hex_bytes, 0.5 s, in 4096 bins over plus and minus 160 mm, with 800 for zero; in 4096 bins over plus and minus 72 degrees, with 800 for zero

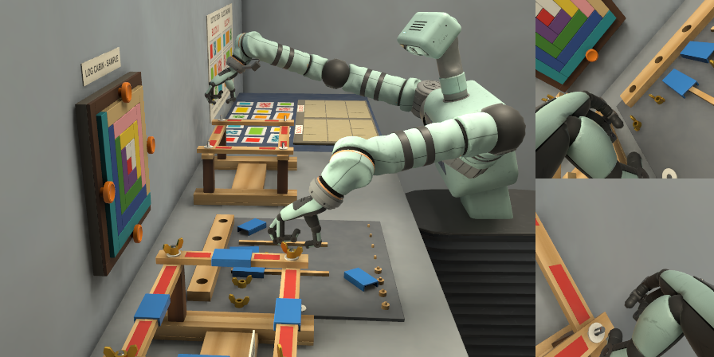R -146 417 1868, 0 100 0, -96 0 -28, 19, tips 14 18 91, 14 61 92, 5 37 62. L 49 502 1031, -1 100 1, 99 1 -11, 21, tips 13 -16 90, 14 -63 91, 5 -37 62. Base. Camera 625, 0 33 94, 100 0 0

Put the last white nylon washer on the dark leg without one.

800800800800800800C318008008008008008008008008006E2899B608017FF7BBBC4800800800800800800800800800800800800
